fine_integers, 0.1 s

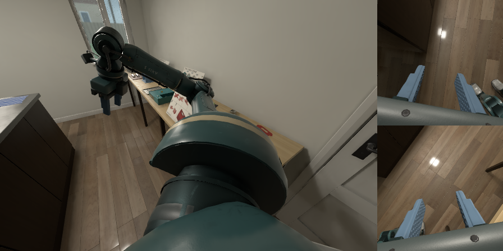R 426 -404 381, 39 -5 -92, 9 -99 9, 52. L 460 250 119, 36 -17 -92, -71 -69 -15, 50. Base. Head -74 35. Camera 52 -84 587, 22 -79 -58, -96 -27 0
42628,-40404,38051,30037,1616,6095,5156,46032,25022,11879,28072,-12392,6382,5024,0,0,0,-12992,6187

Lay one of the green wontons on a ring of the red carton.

42684,-40453,38000,30046,1616,6082,5156,46065,24988,11870,28077,-12394,6375,5024,4503,-2973,-571,-12987,6188
